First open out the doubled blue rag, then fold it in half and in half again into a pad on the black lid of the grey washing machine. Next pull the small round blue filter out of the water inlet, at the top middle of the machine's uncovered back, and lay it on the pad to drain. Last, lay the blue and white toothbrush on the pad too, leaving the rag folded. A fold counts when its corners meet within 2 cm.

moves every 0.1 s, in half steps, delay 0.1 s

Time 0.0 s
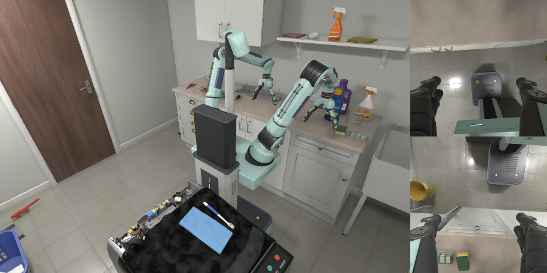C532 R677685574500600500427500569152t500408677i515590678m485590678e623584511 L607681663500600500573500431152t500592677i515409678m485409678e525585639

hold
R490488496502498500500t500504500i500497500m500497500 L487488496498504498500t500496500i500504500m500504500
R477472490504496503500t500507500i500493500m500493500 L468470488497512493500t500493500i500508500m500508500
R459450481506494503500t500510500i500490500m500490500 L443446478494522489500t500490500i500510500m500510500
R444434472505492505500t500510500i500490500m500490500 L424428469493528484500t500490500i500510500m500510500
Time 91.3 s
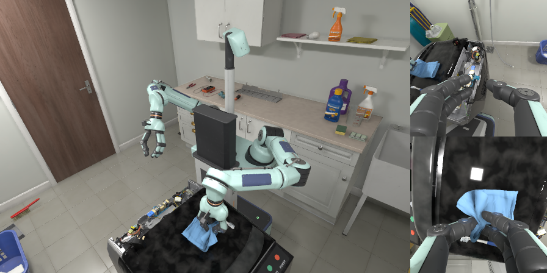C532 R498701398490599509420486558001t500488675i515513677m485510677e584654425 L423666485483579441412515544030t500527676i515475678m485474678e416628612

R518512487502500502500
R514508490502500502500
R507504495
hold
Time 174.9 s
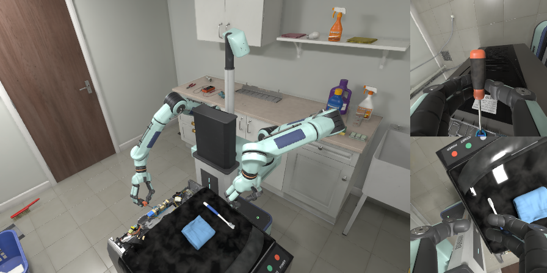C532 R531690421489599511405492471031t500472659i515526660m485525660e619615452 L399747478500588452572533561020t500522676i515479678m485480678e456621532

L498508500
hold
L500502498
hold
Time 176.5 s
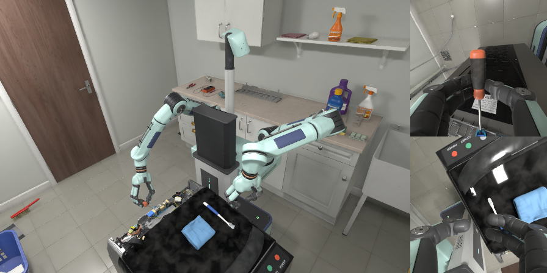C532 R531691421489599511405492471031t500472659i515526660m485525660e619615452 L399747477500588452572533561020t500522676i515479678m485480678e456621532

hold
L498502502
L498506500
hold
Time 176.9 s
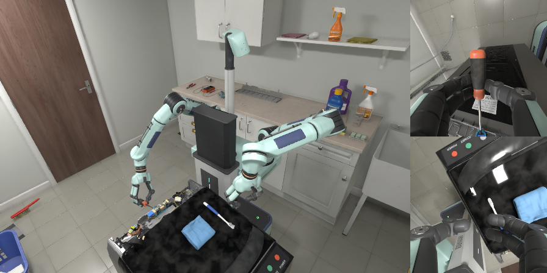C532 R531691421489599511405492471031t500472659i515526660m485525660e619615452 L399747478500588452572533561020t500522676i515479678m485480678e455621532

hold
hold
L500498498
L503500496
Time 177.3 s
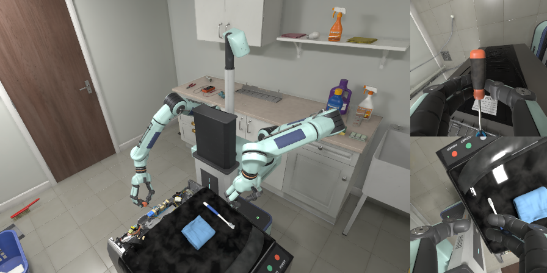C532 R531691421489599511405492471031t500472659i515526660m485525660e619615452 L399748478500588452572533561020t500522676i515479678m485480678e455621532

Li500517494
hold
hold
L502496502
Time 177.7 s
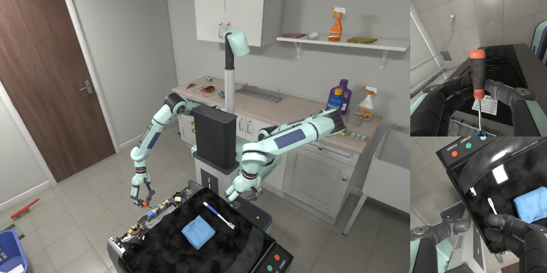C532 R531691421489599511405492471031t500472659i515526660m485525660e619615452 L399748477500588452572533561020t500522676i515479678m485480678e455622532

L502494502
hold
L500496500
L500498500
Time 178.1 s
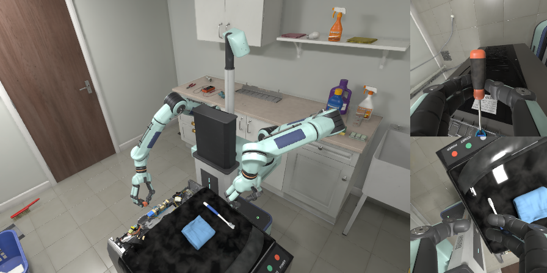C532 R531691421489599511405492471031t500472659i515526660m485525660e619615452 L399747478500588452572533561020t500522676i515479678m485480678e456621532

hold
hold
hold
L500498502
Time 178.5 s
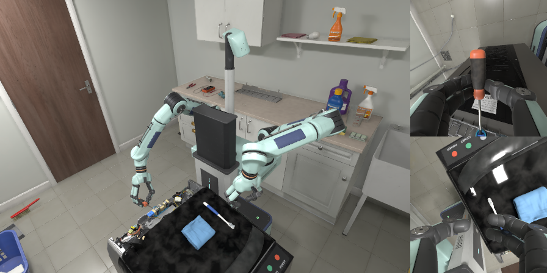C532 R531691421489599511405492471031t500472659i515526660m485525660e619615452 L399747477500588452572533561020t500522676i515479678m485480678e456621532

hold
L498498502
hold
hold
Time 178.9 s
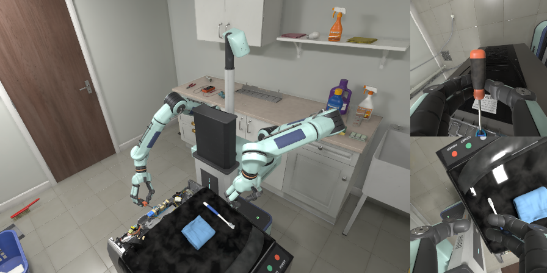C532 R531691421489599511405492471031t500472659i515526660m485525660e619615452 L399747478500588452572533561020t500522676i515479678m485480678e456621532

hold
hold
hold
L500500502
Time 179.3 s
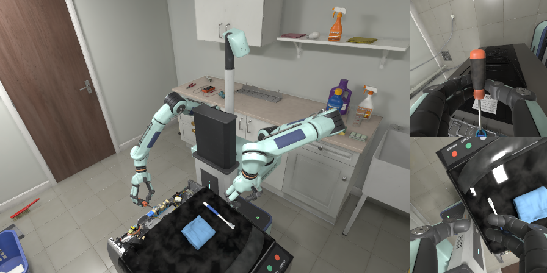C532 R531691421489599511405492471031t500472659i515526660m485525660e619615452 L399747478500588452572533561020t500522676i515479678m485480678e456621532

L498502502
L498506500
hold
hold
